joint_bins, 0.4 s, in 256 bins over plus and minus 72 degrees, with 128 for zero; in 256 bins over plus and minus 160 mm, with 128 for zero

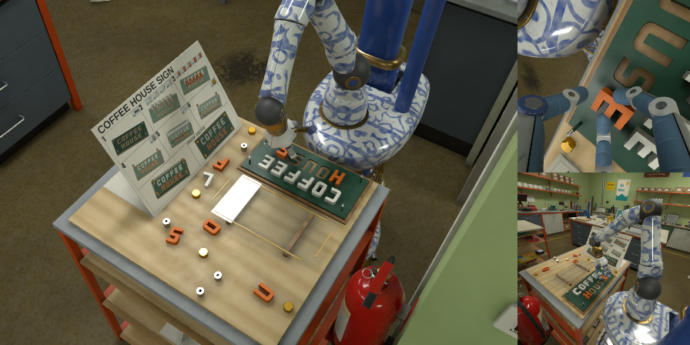R joints -122 -24 -124 123 -21 70 14, 317 -65 55, -41 1 -91, 91 -4 -41, 32, tips 0 -29 146, 19 10 147, -19 11 147. Torso joints 484. Base. Camera 1220 398 1209, -53 -33 -79, -54 84 1

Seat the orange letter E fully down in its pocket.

127 127 127 128 127 127 129 31 128 128 128 128 128 128 128 128 128 128 128 128 128
